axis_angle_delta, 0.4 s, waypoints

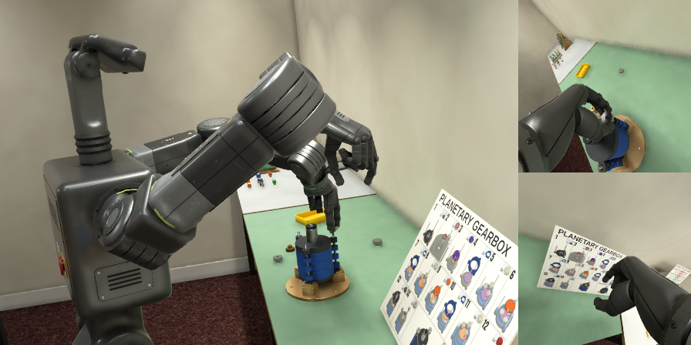R 416 -241 352, 0 0 -100, 70 -71 0, 21, tips 15 22 124, 15 72 126, 6 44 74, -10 40 66, -22 39 59. L 532 35 156, 5 -2 -100, -64 -77 -1, 18, tips 15 -28 125, 24 -60 126, 6 -62 125, -10 -43 56, -22 -42 51. Base. Camera -137 -1047 628, 40 88 -24, 89 -44 -12

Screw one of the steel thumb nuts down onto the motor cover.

right position: 0.0 0.0 0.0; rotation: -0.94 -0.34 -0.05 0.1; gripper: 2.1; thumb: 0.0 0.0 0.0; index: 0.0 -0.1 0.0; middle: 0.0 0.0 0.0; ring: 0.0 0.0 0.0; little: 0.0 -0.1 -0.1
left position: -0.1 0.1 -0.6; rotation: 0.52 -0.86 0.01 0.3; gripper: 0.4; thumb: 0.2 -1.3 -0.3; index: -0.2 1.0 -0.3; middle: 0.0 0.5 -0.2; ring: 0.0 0.0 0.0; little: 0.0 0.0 0.0
base: 0.1 0.0 0.0
